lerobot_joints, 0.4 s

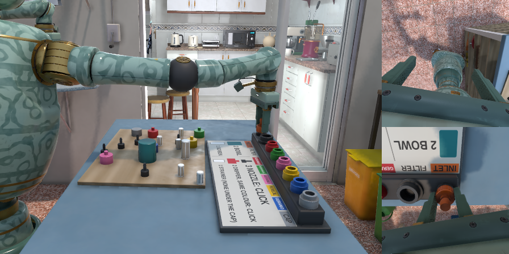R joints 74 76 -47 41 -147 118 159, 388 -741 74, 0 0 -100, 85 53 0, 33. L joints 128 35 -95 108 153 -115 111, 440 130 231, 0 0 -100, 0 -100 0, 110. Torso joints 265. Base. Camera -651 -842 384, 91 30 -30, 32 -95 1
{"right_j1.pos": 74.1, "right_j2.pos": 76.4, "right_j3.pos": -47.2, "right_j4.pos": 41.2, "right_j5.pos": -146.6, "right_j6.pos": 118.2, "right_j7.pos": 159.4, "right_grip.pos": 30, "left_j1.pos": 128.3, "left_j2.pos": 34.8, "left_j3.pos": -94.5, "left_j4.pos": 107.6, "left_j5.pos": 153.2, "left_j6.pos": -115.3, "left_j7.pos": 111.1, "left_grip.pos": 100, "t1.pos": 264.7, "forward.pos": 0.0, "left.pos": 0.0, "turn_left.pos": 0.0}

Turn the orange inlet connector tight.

{"right_j1.pos": 74.8, "right_j2.pos": 76.0, "right_j3.pos": -47.1, "right_j4.pos": 39.6, "right_j5.pos": -146.8, "right_j6.pos": 118.6, "right_j7.pos": 159.4, "right_grip.pos": 44, "left_j1.pos": 128.3, "left_j2.pos": 34.7, "left_j3.pos": -94.5, "left_j4.pos": 107.5, "left_j5.pos": 153.2, "left_j6.pos": -115.3, "left_j7.pos": 111.1, "left_grip.pos": 100, "t1.pos": 264.7, "forward.pos": 0.0, "left.pos": 0.0, "turn_left.pos": 0.0}
